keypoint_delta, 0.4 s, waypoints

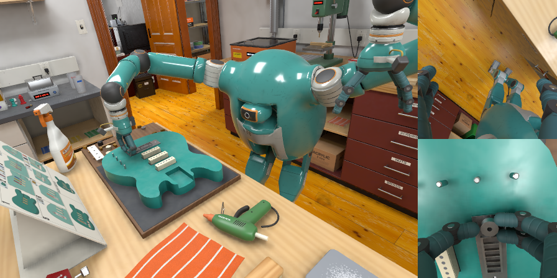R -344 469 811, 0 100 0, -59 0 81, 18, tips 0 -18 129, 12 16 129, -12 18 130. L 361 263 570, 0 100 0, -99 1 13, 126, tips 0 75 145, 12 -74 147, -12 -74 147. Base. Camera 1397, -5 48 88, 99 11 0

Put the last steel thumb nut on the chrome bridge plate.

R496472552508499497490499501t500496501i500505501m500502500 L500500500 B500500500
